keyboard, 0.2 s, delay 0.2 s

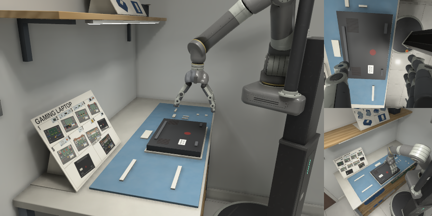R 170 389 1218, 0 100 0, 97 0 -23, 152, tips 0 -93 176, 30 90 178, 0 91 178, -30 90 178. Base. Camera 593, 1 32 95, 100 -2 0

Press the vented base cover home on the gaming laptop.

esc
